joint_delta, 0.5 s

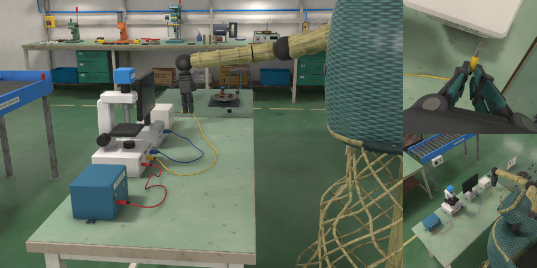R joints 63 58 110 70 -102 -86 3, 809 -597 78, -6 -1 -100, 12 -99 0, 11. Torso joints 754. Base. Camera 264 1352 598, 23 -92 -31, -97 -24 -1

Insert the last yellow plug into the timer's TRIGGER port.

R489489503493493510503489 T498
